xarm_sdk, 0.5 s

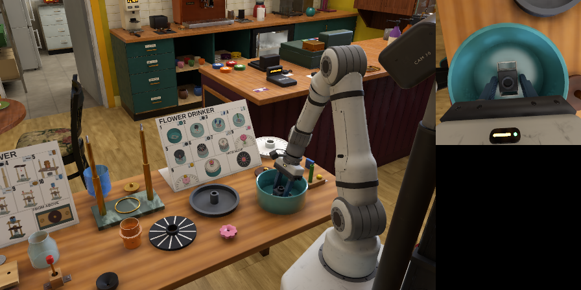R 397 -145 42, 9 28 -96, 95 -32 0, 49. Base. Camera -172 786 818, 61 -63 -48, -73 -69 -1
arm.set_servo_cartesian([397.0, -145.1, 41.7, -180.0, -17.1, 71.5])
arm.set_gripper_position(380)
base.move(0.0, 0.0, 0.0)

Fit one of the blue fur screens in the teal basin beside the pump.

arm.set_servo_cartesian([373.0, -174.3, 106.3, -180.0, -14.7, 71.0])
arm.set_gripper_position(480)
base.move(-0.2, 0.0, 0.0)
